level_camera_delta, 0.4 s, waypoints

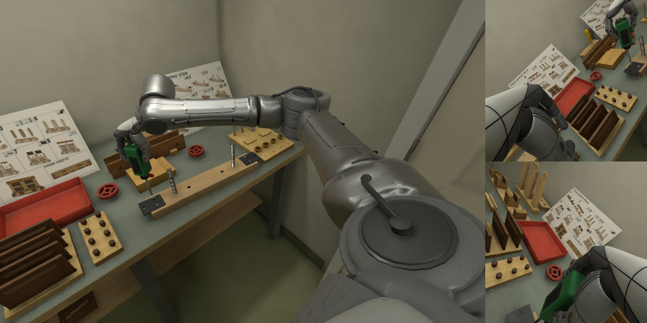R -309 443 534, -2 100 -5, -95 0 31, 36, tips 14 24 133, 27 75 136, 7 77 135, -13 71 131. L -520 358 152, 0 100 0, 35 0 -94, 8, tips 17 -33 123, 18 -68 123, 6 -47 80, -11 -43 71. Base. Head -41 40. Camera 1475, 0 65 76, 100 0 0

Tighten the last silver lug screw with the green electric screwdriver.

R501505501499500500486t497534488i496479493m498487496r501497498 L500500499500501500501t500500500i500500501m501500500r500500500 B500500500 E501500
